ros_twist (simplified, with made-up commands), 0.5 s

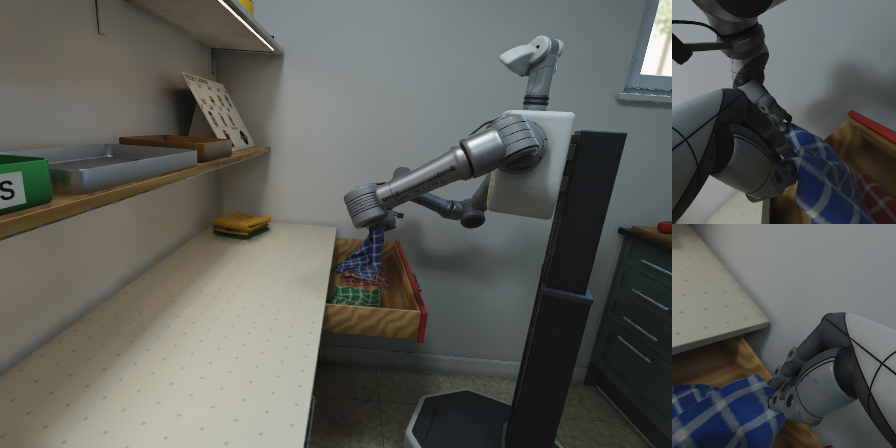R 621 -308 916, 12 6 -99, 82 -57 6, 0, tips 17 40 134, 25 55 136, 6 56 136, -11 51 132. L 558 -183 916, 27 -39 -88, -25 86 -45, 0, tips 18 -44 133, 24 -59 135, 6 -60 135, -11 -56 131. Base. Camera 39 1241 1313, 43 -86 -26, -88 -46 7

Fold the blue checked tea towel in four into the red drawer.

right_twist: {linear: {x: -0.062, y: -0.032, z: -0.063}, angular: {x: 0.00, y: 0.00, z: 0.00}}
right_gripper: {position: 0.000}
right_thumb: {thumb_x: 0.000, thumb_y: 0.000, thumb_z: 0.000}
right_index: {index_x: 0.000, index_y: 0.000, index_z: 0.000}
right_middle: {middle_x: 0.000, middle_y: 0.000, middle_z: 0.000}
right_ring: {ring_x: 0.000, ring_y: 0.000, ring_z: 0.000}
left_twist: {linear: {x: -0.062, y: -0.033, z: -0.066}, angular: {x: 0.02, y: 0.00, z: 0.00}}
left_gripper: {position: 0.000}
left_thumb: {thumb_x: 0.000, thumb_y: 0.000, thumb_z: 0.000}
left_index: {index_x: 0.000, index_y: 0.000, index_z: 0.000}
left_middle: {middle_x: 0.000, middle_y: 0.000, middle_z: 0.000}
left_ring: {ring_x: 0.000, ring_y: 0.000, ring_z: 0.000}
cmd_vel: {linear: {x: 0.000, y: 0.000}, angular: {z: 0.000}}
